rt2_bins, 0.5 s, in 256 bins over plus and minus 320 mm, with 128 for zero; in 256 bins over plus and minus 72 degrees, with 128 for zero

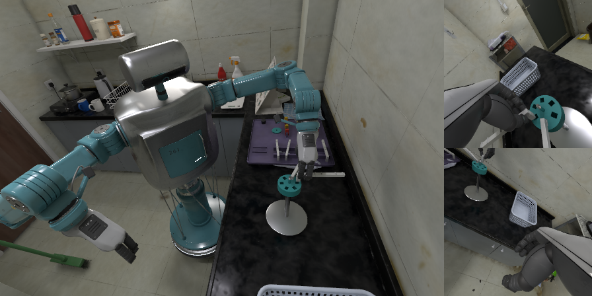R 490 -309 312, -24 -9 -97, 84 47 -26, 52, tips 15 14 124, 21 80 125, 4 80 125. L 581 230 259, 0 0 -100, -79 62 0, 5, tips 16 -37 125, 24 -56 126, 7 -58 125. Base. Camera 858 -181 766, -69 36 -62, 55 82 -14

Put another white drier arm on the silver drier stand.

0 128 128 128 128 128 128 117 128 128 128 128 128 128 128 128 128 127 127 125 127 125 133 255 128 128 128 128 128 128 128 128 128 128 128 128
